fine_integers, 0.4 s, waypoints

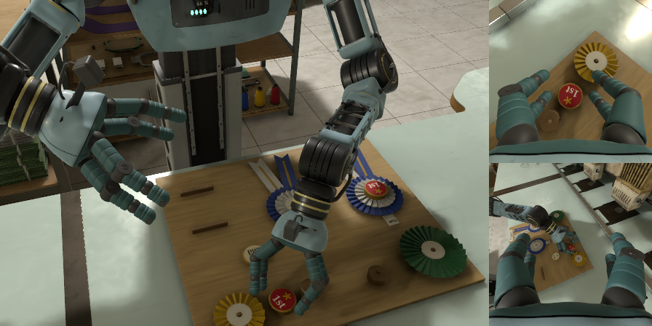R 521 -212 1150, 30 80 -52, 91 -40 -8, 112, tips 19 -66 131, 19 66 131, -19 66 131, -19 -66 131. L 572 -63 868, 45 -50 -74, -74 -67 0, 59, tips 19 38 131, 19 -38 131, -19 -38 131, -19 38 131. Base. Camera 943 -266 1510, -70 27 -66, 35 94 0
52130,-21171,114982,-19631,-12236,-10346,11170,1858,-6586,13115,1857,6569,13122,-1857,6569,13122,-1857,-6570,13121,57157,-6349,86770,24571,-10963,9445,5940,1859,3776,13084,1857,-3785,13120,-1857,-3768,13094,-1857,3770,13097,0,0,0

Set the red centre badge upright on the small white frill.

52126,-21176,114986,-19629,-12250,-10359,11170,1858,-6583,13117,1857,6567,13123,-1857,6567,13123,-1857,-6567,13123,57117,-6284,85480,24564,-10970,9489,3541,1859,2747,13041,1857,-2694,13076,-1857,-2681,13051,-1857,2683,13054,-22,-14,-1
